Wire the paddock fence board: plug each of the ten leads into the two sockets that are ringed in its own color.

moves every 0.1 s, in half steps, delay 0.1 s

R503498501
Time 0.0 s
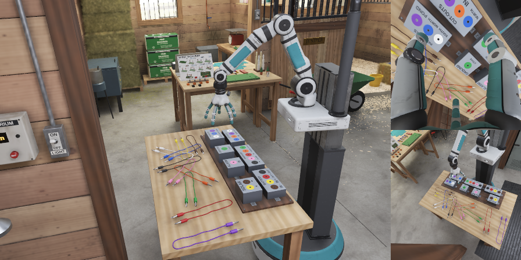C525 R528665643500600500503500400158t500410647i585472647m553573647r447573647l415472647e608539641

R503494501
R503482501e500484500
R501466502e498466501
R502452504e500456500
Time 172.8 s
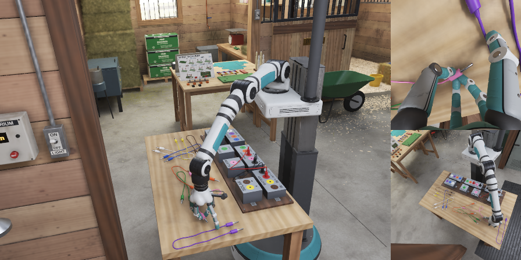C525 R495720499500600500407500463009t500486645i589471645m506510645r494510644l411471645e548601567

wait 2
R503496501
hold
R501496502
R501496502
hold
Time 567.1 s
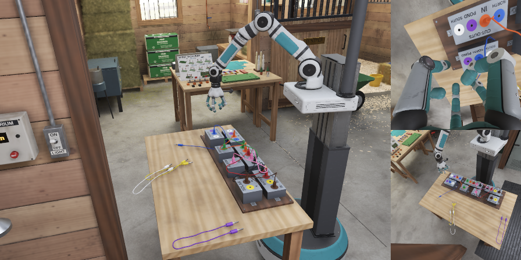C525 R526671701500600499414499448046t500469646i526491608m518525647r482525646l474492609e592537672

hold
hold
hold
hold
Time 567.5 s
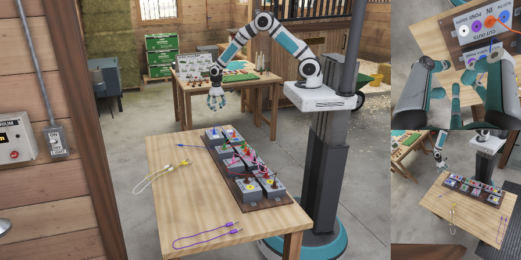C525 R526671701500600500414500448046t500469646i526491608m518525647r482525646l474492609e593537674

hold
hold
hold
hold
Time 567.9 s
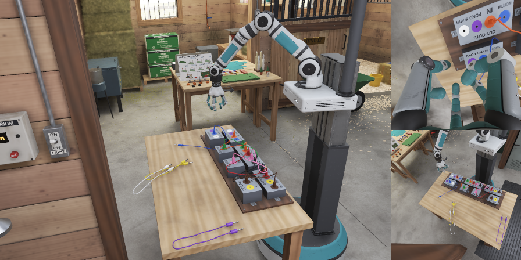C525 R526671702500600500414500448046t500469646i526491608m518525647r482525646l474492609e593537674

R490464491510510509500
R475434483520518515500
R451434467522520521500
R429456457521520524500
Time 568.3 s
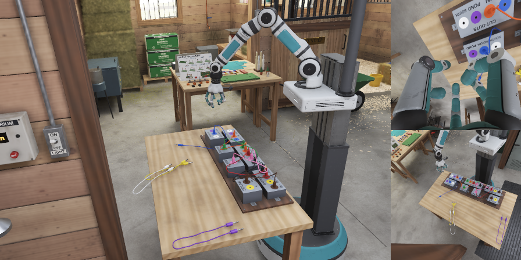C525 R519661699490599512410496457046t500469646i526491608m518525647r482525646l474492609e597531667

R415482450517518525500
R410502449511518526500
R413520450505520526500
R417532453501520528500
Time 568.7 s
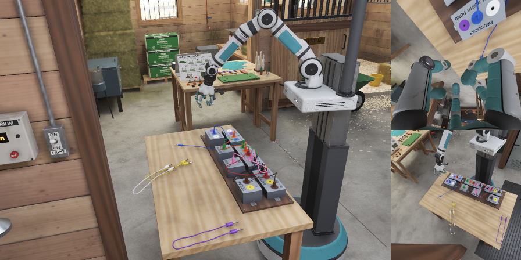C525 R499661688475594523406483470046t500469646i526491608m518525647r482525646l474492609e591535660

R420544456499520527500
R425554458494520527500
R430566460491520526500
R436574467487520525500
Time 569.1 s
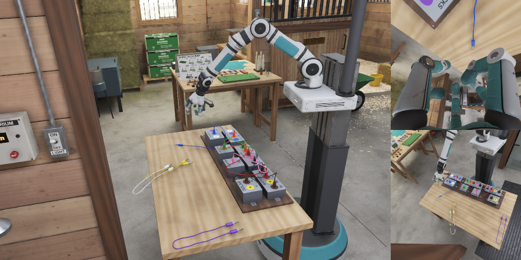C525 R482673678462589525408464485046t500469646i526491608m518525647r482525646l474492609e580547655

R444582472484522524500
R456590478481522521500
R466596482477522518500
R476598489477522517500
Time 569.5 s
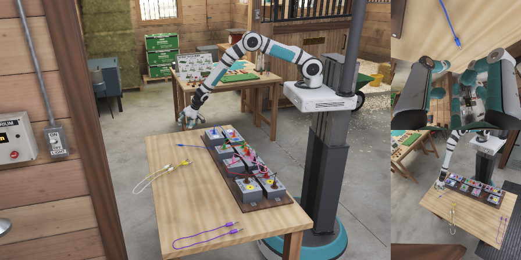C525 R471689673453586521413451503046t500469646i526491608m518525647r482525646l474492609e572559654

R485590496478520514500
R496572500480518509500
R502540504
R502512504496504502500
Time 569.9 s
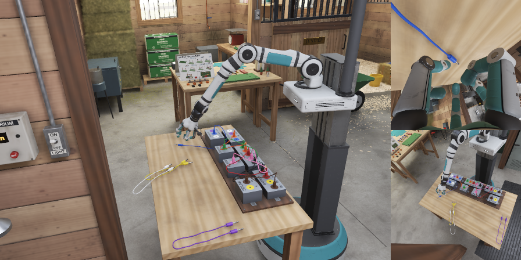C525 R468708671449585515419447523046t500469646i526491608m518525647r482525646l474492609e566577656

hold
hold
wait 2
R505498502
R506498504
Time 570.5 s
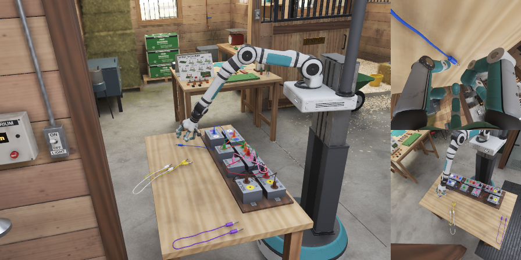C525 R468708671449584516419446524046t500469646i526491608m518525647r482525646l474492609e566577656

hold
hold
hold
Rt500512503m503503500r498503500
Rt500518498
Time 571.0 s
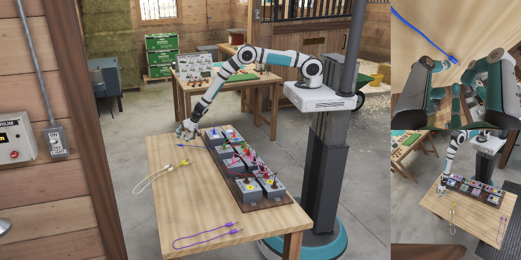C525 R468708672449584515419446524046t500469646i526491608m518525647r482525646l474492609e566577656

Rt500527488m502503500
Rt500533476
Rt500528477
Rt500522480
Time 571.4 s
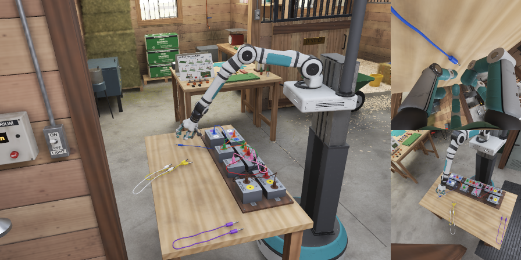C525 R468708672449584516419446524032t500497637i526491608m520528647r480528646l474492609e566577656

Rt500518481
Rt500515479
Rt500509483
R503498501
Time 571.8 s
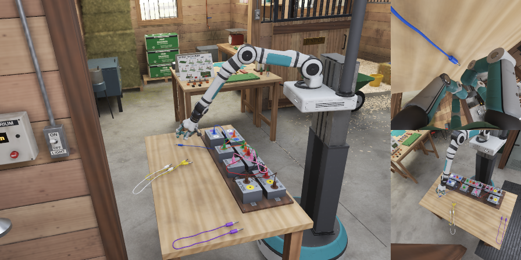C525 R468708672449584516419446524047t500526607i526491608m520528647r480528646l474492609e566577656

Rt500501496
hold
R504504500
R504532500501498502500
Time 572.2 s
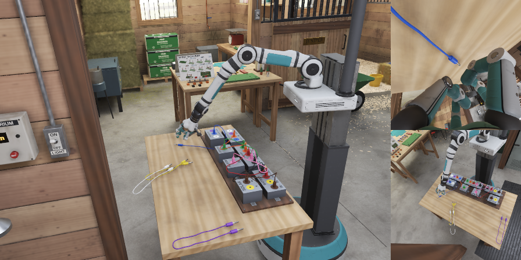C525 R468708672449584516419446524049t500528600i526491608m520528647r480528646l474492609e566577656

R503560501
R503564501
R503548501498500501500
R503530501
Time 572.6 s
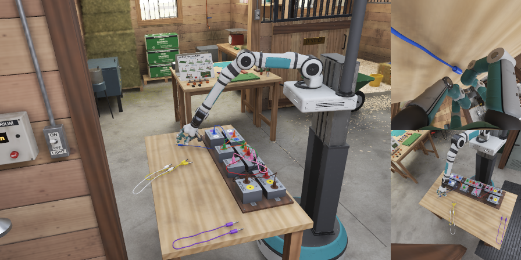C525 R468720672448584515419446523049t500528600i526491608m520528647r480528646l474492609e564588656

R503518501
R504508500
R504502500
hold
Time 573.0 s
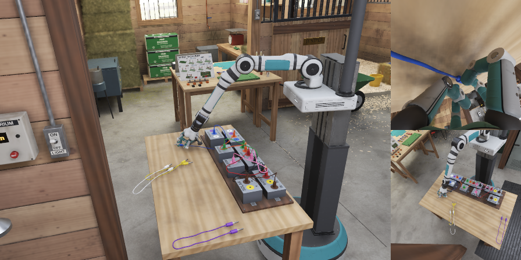C525 R468724672448584515419446523049t500528600i526491608m520528647r480528646l474492609e564591657

hold
Rm497495501r503495501
hold
hold
Rm497496501r503496501
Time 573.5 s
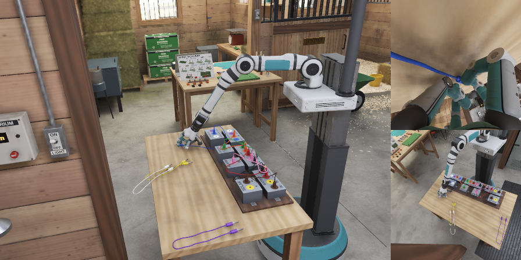C525 R468724672448584515419446523045t500528600i526491608m519525648r481525647l474492609e564591657

Rm496496501r504496501
Rm496496501r504496501
Rm496494499r504495500
Rm495493498r504494499
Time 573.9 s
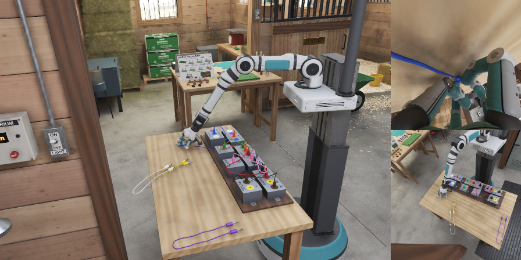C525 R468723672448584515419446523037t500528600i526491608m515521649r485521648l474492609e564591657

Rm494492497r505493498
Rm494492497r505493498
R504500500m493492496r507493497
Rm491493495r509493496
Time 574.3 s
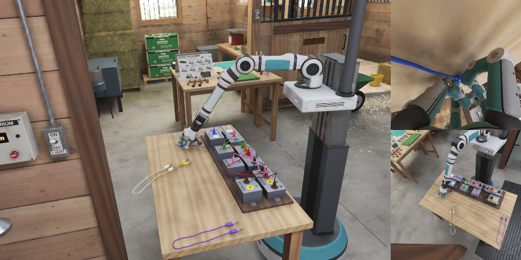C525 R468723672448584515419446523030t500528600i526491608m513516648r486516648l474492609e564591657

Rt500500499m489493494r512493494
Rm487495494r514495494
hold
hold
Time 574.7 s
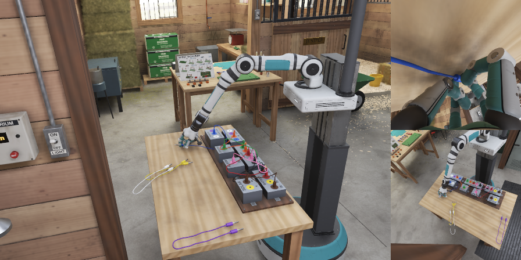C525 R468723672448584515419446523027t500528599i526491608m512513647r487514648l474492609e564591657

R506500499
R506494499
R506482499
R504468500
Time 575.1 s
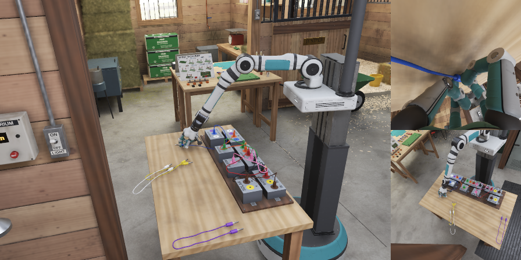C525 R468721671448584515419446523026t500528599i526491608m513512647r488513648l474492609e564589656

R506448499508496499500
R504424500521490498500
R506406498526488495500
R506400498526490495500
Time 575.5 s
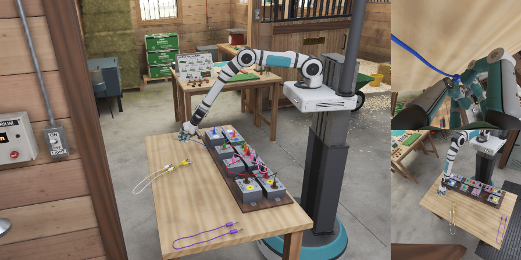C525 R468706671448583522417445512026t500528599i526491608m513512647r488513648l474492609e566576654

R504428500518492497500
R503470501
R503496501502500499500
hold
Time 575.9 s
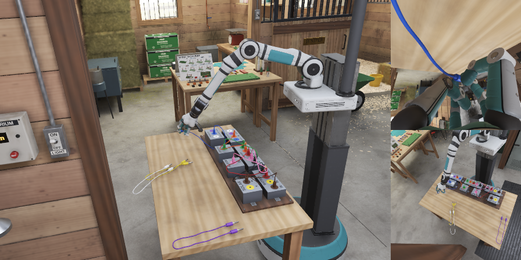C525 R468697671449582527416446504026t500528599i526491608m513512647r488513648l474492609e568570652

R503498501
R505484502502498495500
R507464501506494489500
R517448499507490482500
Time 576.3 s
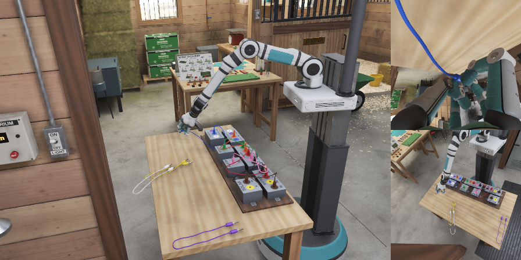C525 R469695672451583528414448502026t500528599i526491608m513512647r488513648l474492609e568569652

R533440496509488474500
R548438495509486470500
R560442492510486467500
R568448490512486467500
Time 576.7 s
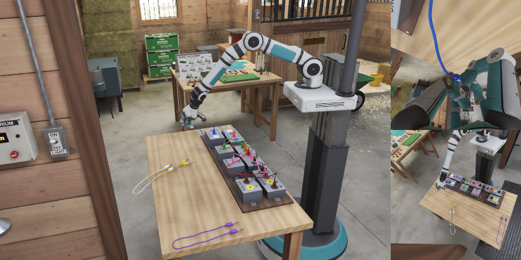C525 R476683670465589529407466491026t500528599i526491608m513512647r488513648l474492609e573559651

R572454490512484467500
R577460491512484467500
R579464492514484466500
R581468491514484466500
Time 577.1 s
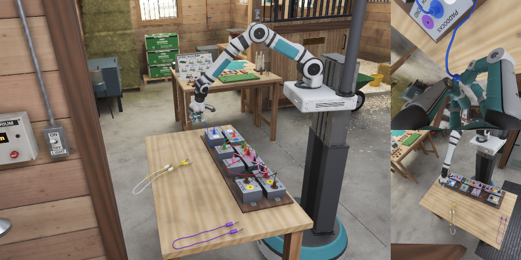C525 R493673668483592534403490477026t500528599i526491608m513512647r488513648l474492609e579548648

R581472491512484467500
R583474490512486467500
R583478490514486466500
R585480489514484466500
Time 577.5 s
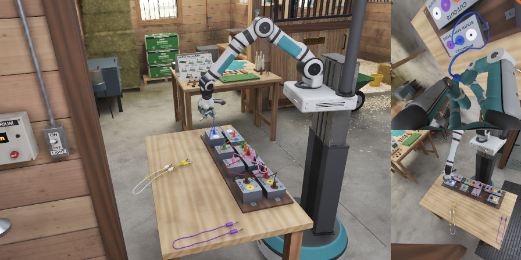C525 R513667665503590543408520465026t500528599i526491608m513512647r488513648l474492609e585540644

R586484491512484467500
R585486489512486467500
R585490489514486468500
R583494490512484468500
